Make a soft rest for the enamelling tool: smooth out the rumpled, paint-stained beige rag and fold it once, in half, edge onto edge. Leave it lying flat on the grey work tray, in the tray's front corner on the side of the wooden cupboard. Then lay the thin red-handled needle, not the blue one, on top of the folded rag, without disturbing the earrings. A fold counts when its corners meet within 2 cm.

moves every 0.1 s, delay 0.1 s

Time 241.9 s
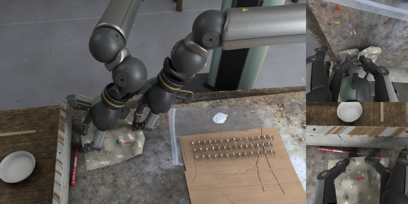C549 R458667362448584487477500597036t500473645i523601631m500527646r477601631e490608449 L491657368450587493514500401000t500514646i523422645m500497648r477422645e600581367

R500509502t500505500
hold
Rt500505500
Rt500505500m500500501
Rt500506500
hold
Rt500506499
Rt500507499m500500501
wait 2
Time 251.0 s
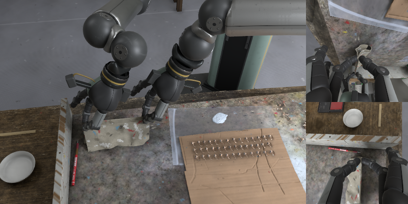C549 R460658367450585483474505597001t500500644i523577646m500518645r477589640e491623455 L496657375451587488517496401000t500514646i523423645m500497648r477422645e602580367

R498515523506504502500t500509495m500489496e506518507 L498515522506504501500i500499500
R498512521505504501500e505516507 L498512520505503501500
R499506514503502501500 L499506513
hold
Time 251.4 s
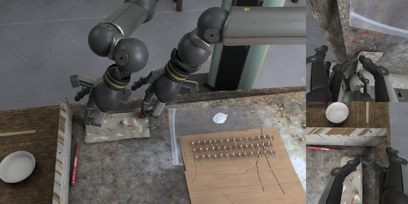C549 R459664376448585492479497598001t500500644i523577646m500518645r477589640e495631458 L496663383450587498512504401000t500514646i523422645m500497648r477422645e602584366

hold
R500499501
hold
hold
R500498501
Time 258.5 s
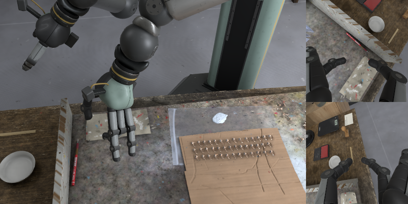C549 R425631397433573487500518598021t500480645i523602629m500518647r477603629e479634471 L465648354453583471442497582052t500536633i523400632m500466634r477397629e569559386

L481522494487514497500i500497497e481528506
L483524497491509498500
L488519499494505499500
hold
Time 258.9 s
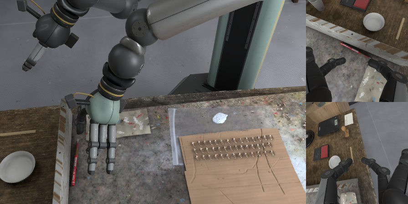C549 R425631396433574487500518598021t500480645i523602629m500518647r477603629e479634471 L458658352452581466456511589052t500536632i523398629m500466634r477397629e562569389

L500500501
hold
hold
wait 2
L502499500
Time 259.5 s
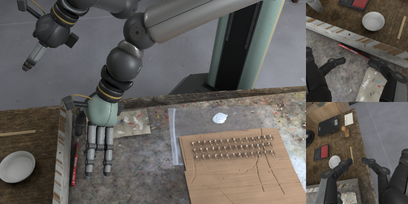C549 R425631397433574487500518598021t500480645i523602629m500518647r477603629e479634471 L457658352451580465456512589052t500536632i523397629m500466634r477397629e561569389

hold
L502498500
hold
hold
L495503500499505502500
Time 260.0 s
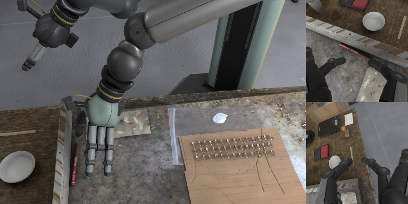C549 R425631397433574487500518598021t500480645i523602629m500518647r477603629e479634471 L458658352451580465456512589052t500536632i523397629m500466634r477397629e562569389

L489507499497509504500
L490512497497510504500
L492513495497509504500
L496511495498506503500
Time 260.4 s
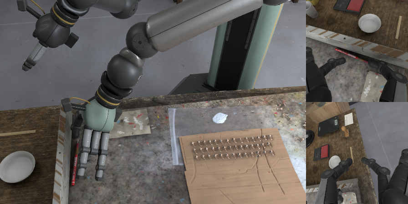C549 R425631397433574487500518598021t500480645i523602629m500518647r477603629e479634471 L453662351444577469466513593052t500536632i523397629m500466634r477397629e562574388

L498507497
L499504497
L500504496
L501504495
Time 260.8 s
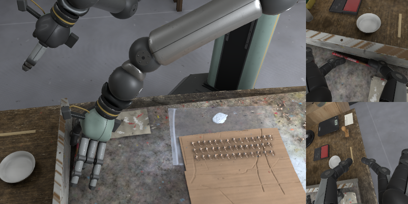C549 R425631397433573487500518598021t500480645i523602629m500518647r477603629e479634471 L452665349441575470470514594052t500536632i523397629m500466634r477397629e561578388

L502502494
L503500494
L504499494
L505499495
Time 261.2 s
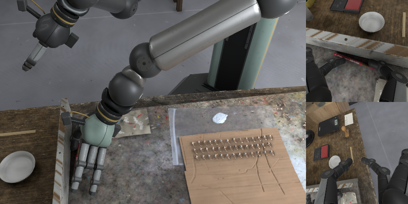C549 R425631396433574487500518598021t500480645i523602629m500518647r477603629e479634471 L452666347441575470470514594052t500536632i523397629m500466634r477397629e562579387

L505499495
hold
L502499500
hold
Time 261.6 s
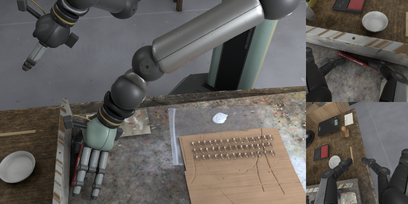C549 R425631396433573487500518598021t500480645i523602629m500518647r477603629e479634471 L453666345441575470469514594052t500536632i523397629m500466634r477397629e562579387

hold
L502494501
L503490502
L506491503
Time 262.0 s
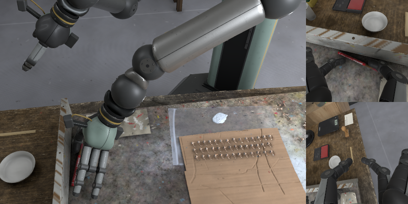C549 R425631396433574487500518598021t500480645i523602629m500518647r477603629e479634471 L454664345441575470469514594052t500536632i523397629m500466634r477397629e563577386

L508496504
L506501502
L503504501
L501505500
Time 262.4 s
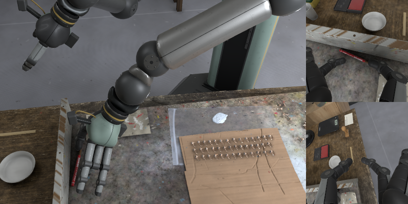C549 R425631396433573487500518598021t500480645i523602629m500518647r477603629e479634471 L456665346441575470469514594052t500536632i523397629m500466634r477397629e565576385

L501503499
L501502496
L502501493
L502501491t500501500
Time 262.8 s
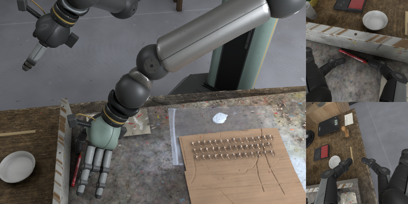C549 R425631397433574487500518598021t500480645i523602629m500518647r477603629e479634471 L456665344441575470469513594052t500536632i523397629m500466634r477397629e564577385

L502501491
L502501491
L502501493
L502501496
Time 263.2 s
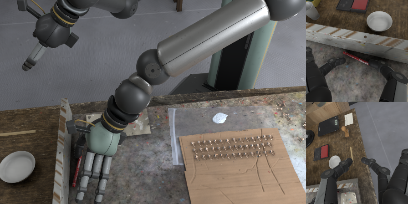C549 R425631397433574487500518598021t500480645i523602629m500518647r477603629e479634471 L456665340441575470469513594052t500536632i523397629m500466634r477397629e564579385

hold
Lt500500501
hold
L501502500
L498502496
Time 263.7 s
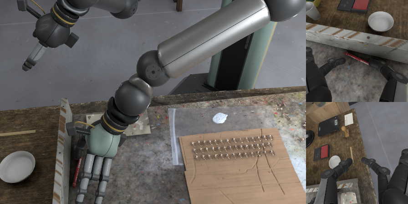C549 R425631397433573487500518598021t500480645i523602629m500518647r477603629e479634471 L456665340441575470469513594052t500536632i523397629m500466634r477397629e564579385

L495502493
L496502490499500502500
L499500487499500503500
L503500485499500502500
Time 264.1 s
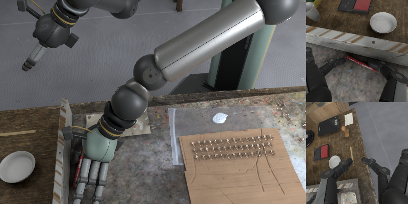C549 R425631397433574487500518598021t500480645i523602629m500518647r477603629e479634471 L454666336440574470469513594053t500536632i523397629m500466634r477397629e563583386

L504500486
L506499488499499500500
L509499490499498500500
L514499494499495498500t500499500
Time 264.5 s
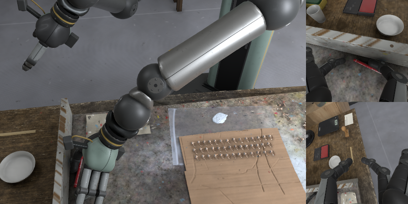C549 R425631397433574487500518598021t500480645i523602629m500518647r477603629e479634471 L455666330439573469468513594053t500536632i523397629m500466634r477397629e563584386

L517499498499493496500
L517499501499492495500
L517499502500491495500
L518498503501490494500e499498501
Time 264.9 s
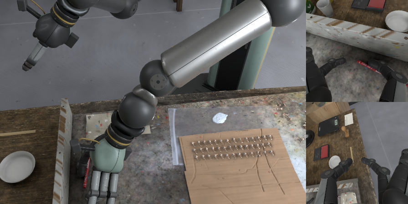C549 R425631397433573487500518598021t500480645i523602629m500518647r477603629e479634471 L462666329447576463460516590052t500536632i523397629m500466634r477397629e565580385

Re500497498 L518498504502490494500e498501502
L518499505503490494500
L518499506503491494500
L517498507503492494500t500501500
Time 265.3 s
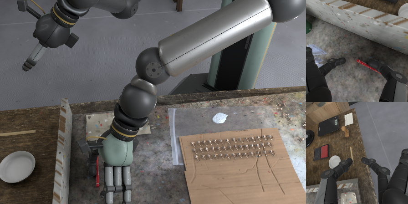C549 R425631396433573487500518598021t500480645i523602629m500518647r477603629e480634471 L470666330460582458448517584052t500535632i523397629m500466634r477397629e565578385

L517498508503492494500
L515499509503494495500
L513499509503496496500
L511499508503497496500
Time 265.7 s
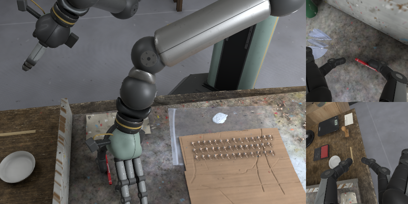C549 R425631397433573487500518598021t500480645i523602629m500518647r477603629e480634471 L476666333471586459441518579052t500536632i523397629m500466634r477397629e564575385

L510498508503498497500
L507494505503499498500
L504490501
L502492500501500500500
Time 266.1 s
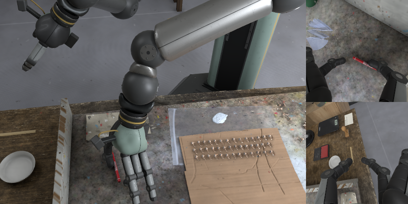C549 R425631396433573487500518598021t500480645i523602629m500518647r477603629e480634471 L480665336475589462440517578052t500536632i523397629m500466634r477397629e565573385

hold
L502499501
hold
hold
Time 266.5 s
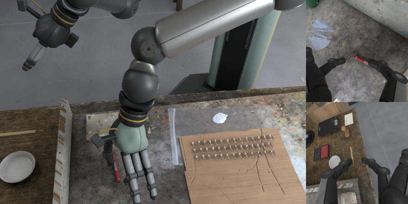C549 R425631396433574487500518598021t500480645i523602629m500518647r477603629e480634471 L480664336475589462440516578052t500536632i523397629m500466634r477397629e566572385

L499499505500493501500t500498498m500501498
L498499509500485502500t500494497m500505497
L497499512500483502500t500491497m500508497
L497499511499483502500t500489498m500510498
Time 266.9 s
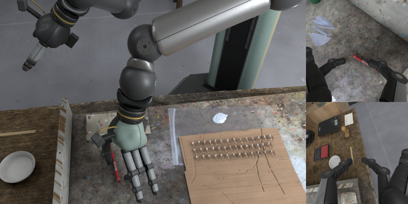C549 R425631396433573487500518598021t500480645i523602629m500518647r477603629e480634471 L479664338479589459429515569046t500533630i523397629m500469632r477397629e562574388

L497499511499483502500t500492499m500506499
L497499511500483502500t500493500m500505500
L497499511500483502500t500498500m500502500
L497500511499482501500t500498499i500502502m500505498r500502502
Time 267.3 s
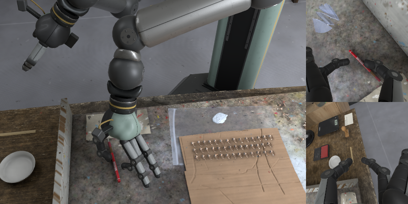C549 R425631397433573487500518598021t500480645i523602629m500518647r477603629e480634471 L478664342487588455413512548029t500524629i523397629m500477630r477397629e555578395

L498499510499483501500t500502500i500500501m500501500r500501500
L498499510499484502500t500499500m500502500
L500498506500490502500t500498499i500501501m500505499r500501501
L501499504500497500500t500492496i500504503m500513494r500503503
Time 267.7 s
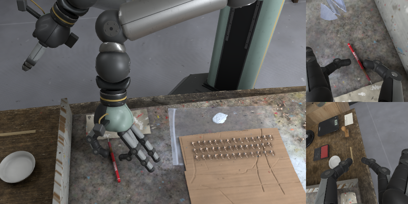C549 R425631397433574487501518598021t500480645i523602629m500518647r477603629e480634471 L476664346496588452404510526026t500523629i523398630m500479630r477399630e547583405

L503498500t500501500i500499499m500500501r500499500
Lt500500501i500497497
Lt500502502i500496496
Li500496496
